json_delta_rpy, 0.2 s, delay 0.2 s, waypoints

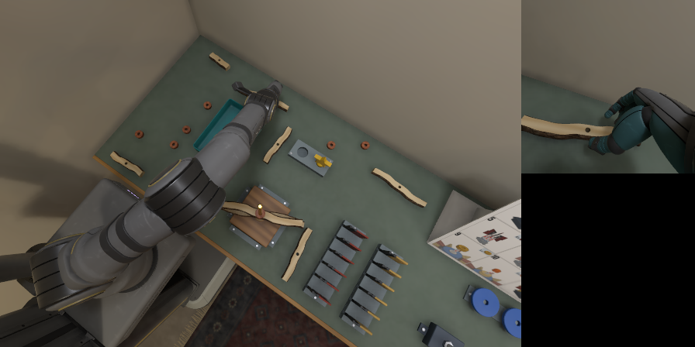R 649 2 50, 10 41 -91, 97 -23 0, 24, tips 13 14 105, 13 65 105, 5 37 62. Base. Camera 296 -223 729, 19 13 -97, 57 -82 0

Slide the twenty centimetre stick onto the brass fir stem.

{"arm": {"position": {"x": 2.6, "y": 13.9, "z": -36.0}, "rotation": {"roll": 0.0, "pitch": 0.0, "yaw": -1.7}, "thumb": {"thumb_x": 0.1, "thumb_y": 0.0, "thumb_z": 0.0}, "index": {"index_x": 0.0, "index_y": -0.4, "index_z": 0.1}, "middle": {"middle_x": 0.0, "middle_y": 0.1, "middle_z": -0.6}}, "base": {"forward": 0.0, "left": 0.7, "turn_left": 0.0}}
